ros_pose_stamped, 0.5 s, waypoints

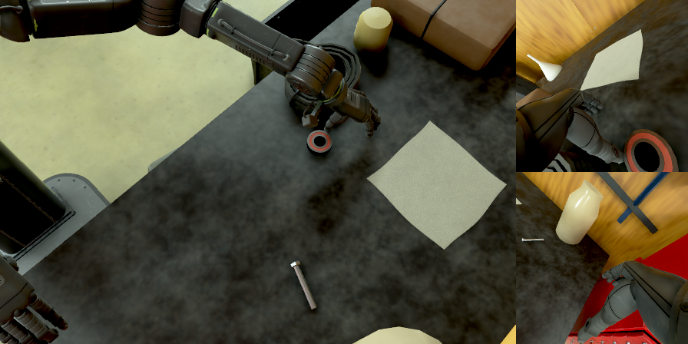R 479 49 297, 0 0 -100, 100 0 0, 81, tips 13 -10 103, 18 89 104, 3 90 105, -11 90 102, -24 88 86. L 523 653 17, 0 0 -100, -76 -65 0, 73, tips 13 3 105, 18 -82 105, 3 -82 105, -10 -83 102, -24 -83 89. Camera 748 170 919, -29 28 -91, 70 72 0
right_pose: {position: {x: 0.4789, y: 0.0493, z: 0.2971}, orientation: {x: 0.707, y: 0.707, z: -0.001, w: 0.000}}
right_gripper: {position: 0.0806}
right_thumb: {thumb_x: 0.0125, thumb_y: -0.0103, thumb_z: 0.1033}
right_index: {index_x: 0.0178, index_y: 0.0890, index_z: 0.1043}
right_middle: {middle_x: 0.0033, middle_y: 0.0896, middle_z: 0.1053}
right_ring: {ring_x: -0.0106, ring_y: 0.0899, ring_z: 0.1022}
right_little: {little_x: -0.0237, little_y: 0.0878, little_z: 0.0858}
left_pose: {position: {x: 0.5229, y: 0.6527, z: 0.0174}, orientation: {x: -0.907, y: 0.421, z: -0.003, w: 0.000}}
left_gripper: {position: 0.0728}
left_thumb: {thumb_x: 0.0127, thumb_y: 0.0034, thumb_z: 0.1047}
left_index: {index_x: 0.0177, index_y: -0.0822, index_z: 0.1054}
left_middle: {middle_x: 0.0034, middle_y: -0.0816, middle_z: 0.1052}
left_ring: {ring_x: -0.0105, ring_y: -0.0830, ring_z: 0.1022}
left_little: {little_x: -0.0237, little_y: -0.0827, little_z: 0.0886}

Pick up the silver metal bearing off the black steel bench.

right_pose: {position: {x: 0.4791, y: 0.0495, z: 0.2968}, orientation: {x: 0.707, y: 0.707, z: -0.001, w: 0.000}}
left_pose: {position: {x: 0.5209, y: 0.6457, z: 0.0436}, orientation: {x: -0.904, y: 0.428, z: -0.002, w: -0.001}}
left_gripper: {position: 0.0724}
left_thumb: {thumb_x: 0.0122, thumb_y: 0.0028, thumb_z: 0.1046}
left_index: {index_x: 0.0176, index_y: -0.0823, index_z: 0.1054}
left_middle: {middle_x: 0.0034, middle_y: -0.0817, middle_z: 0.1052}
left_ring: {ring_x: -0.0105, ring_y: -0.0833, ring_z: 0.1022}
left_little: {little_x: -0.0236, little_y: -0.0827, little_z: 0.0890}
